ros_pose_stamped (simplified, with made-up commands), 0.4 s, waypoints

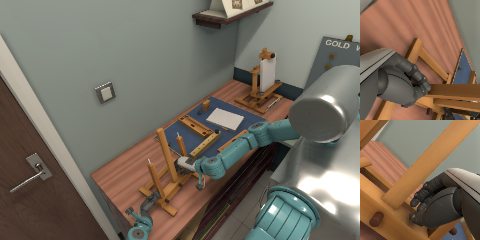R 522 127 870, 39 6 -92, 91 11 39, 5, tips 14 38 124, 24 58 125, 6 58 125. L 498 287 891, 17 -99 3, -64 -9 76, 0, tips 14 -48 121, 23 -49 123, 6 -52 121. Base. Camera 59 535 1696, 56 -53 -64, -72 -70 -6
right_pose: {position: {x: 0.5219, y: 0.1273, z: 0.8698}, orientation: {x: 0.648, y: 0.735, z: 0.153, w: 0.130}}
right_gripper: {position: 0.0055}
right_thumb: {thumb_x: 0.0139, thumb_y: 0.0379, thumb_z: 0.1242}
right_index: {index_x: 0.0239, index_y: 0.0584, index_z: 0.1250}
right_middle: {middle_x: 0.0061, middle_y: 0.0584, middle_z: 0.1253}
left_pose: {position: {x: 0.4983, y: 0.2865, z: 0.8905}, orientation: {x: 0.673, y: -0.185, z: 0.304, w: 0.648}}
left_gripper: {position: 0.0000}
left_thumb: {thumb_x: 0.0140, thumb_y: -0.0481, thumb_z: 0.1211}
left_index: {index_x: 0.0229, index_y: -0.0490, index_z: 0.1227}
left_middle: {middle_x: 0.0060, middle_y: -0.0516, middle_z: 0.1214}
base: {forward: 0.0000, left: 0.0000, turn_left: 0.000}

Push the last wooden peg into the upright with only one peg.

right_pose: {position: {x: 0.5187, y: 0.1253, z: 0.8544}, orientation: {x: 0.649, y: 0.737, z: 0.142, w: 0.126}}
right_gripper: {position: 0.0410}
right_thumb: {thumb_x: 0.0147, thumb_y: 0.0029, thumb_z: 0.1260}
right_index: {index_x: 0.0239, index_y: 0.0585, index_z: 0.1250}
right_middle: {middle_x: 0.0061, middle_y: 0.0585, middle_z: 0.1253}
left_pose: {position: {x: 0.5013, y: 0.2813, z: 0.8868}, orientation: {x: 0.674, y: -0.183, z: 0.302, w: 0.649}}
left_thumb: {thumb_x: 0.0204, thumb_y: -0.0766, thumb_z: 0.1043}
left_index: {index_x: 0.0197, index_y: -0.0375, index_z: 0.1170}
left_middle: {middle_x: 0.0053, middle_y: -0.0415, middle_z: 0.1163}
base: {forward: 0.0000, left: -0.0001, turn_left: 0.000}
